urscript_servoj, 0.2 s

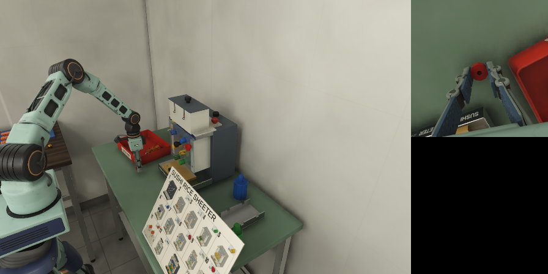R joints -54 57 -23 91 -148 -38 -156, 463 325 45, 1 0 -100, 16 99 0, 29. Torso joints 435. Base. Camera 133 -830 841, 48 74 -48, 84 -54 0
servoj([-0.9351, 0.9937, -0.4068, 1.5931, -2.5895, -0.6603, -2.7219])
rq_move(202)
set_torso([0.435])
set_base([0.000, 0.000, 0.0000])

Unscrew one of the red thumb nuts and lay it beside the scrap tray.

servoj([-0.9153, 1.0234, -0.3843, 1.5832, -2.5755, -0.6349, -2.7376])
rq_move(212)
